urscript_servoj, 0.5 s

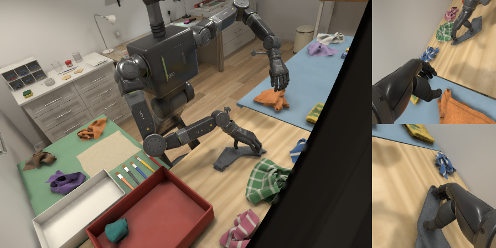R joints 39 17 -69 97 16 -64 42, 435 46 822, 5 3 -100, 85 52 6, 77, tips 15 -2 123, 21 90 126, 4 90 125, -13 91 122, -27 92 108. L joints 0 98 -22 114 112 -29 -34, 376 374 968, 6 -5 -100, -76 64 -7, 40, tips 15 -19 124, 21 -74 126, 4 -74 125, -13 -75 122, -27 -76 109. Torso joints 357. Base. Camera 843 -561 1619, -63 44 -64, 68 72 -17
servoj([0.6863, 0.3044, -1.2071, 1.7011, 0.2868, -1.1191, 0.7263]) # right
rq_move(50) # right
set_thumb([0.015, -0.002, 0.123]) # right
set_index([0.021, 0.090, 0.126]) # right
set_middle([0.004, 0.090, 0.125]) # right
set_ring([-0.013, 0.091, 0.122]) # right
set_little([-0.027, 0.092, 0.108]) # right
servoj([0.0014, 1.7117, -0.3813, 1.9900, 1.9566, -0.4999, -0.5959]) # left
rq_move(150) # left
set_thumb([0.015, -0.019, 0.124]) # left
set_index([0.021, -0.074, 0.126]) # left
set_middle([0.004, -0.074, 0.125]) # left
set_ring([-0.013, -0.075, 0.122]) # left
set_little([-0.027, -0.076, 0.109]) # left
set_torso([0.357])
set_base([0.000, 0.000, 0.0000])

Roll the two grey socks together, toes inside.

servoj([0.7024, 0.2834, -1.2048, 1.6643, 0.3082, -1.1207, 0.7109]) # right
rq_move(13) # right
set_thumb([0.015, -0.008, 0.124]) # right
set_index([0.021, 0.098, 0.126]) # right
set_middle([0.004, 0.098, 0.125]) # right
set_ring([-0.013, 0.099, 0.122]) # right
set_little([-0.027, 0.098, 0.105]) # right
set_base([0.000, 0.000, -0.0001])
